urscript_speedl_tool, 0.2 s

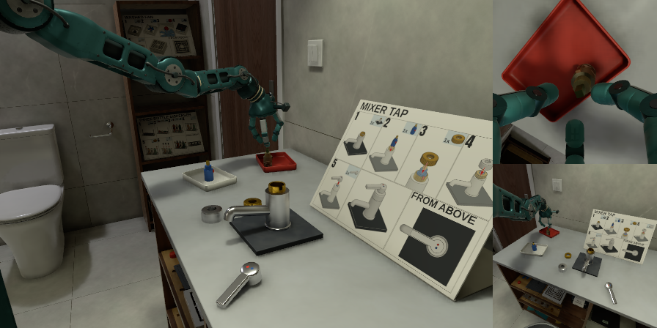R 58 310 1208, 13 98 12, -90 16 -40, 35, tips 0 -26 152, 22 13 152, -23 13 152. Camera 1229, -1 31 95, 100 4 0

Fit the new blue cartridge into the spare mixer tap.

speedl(in_tool([-0.008, -0.017, -0.098, 0.00, 0.00, 0.00]), a=5)
rq_move(194)
set_thumb([0.000, 0.000, 0.000])
set_index([0.000, 0.000, 0.000])
set_middle([0.000, 0.000, 0.000])
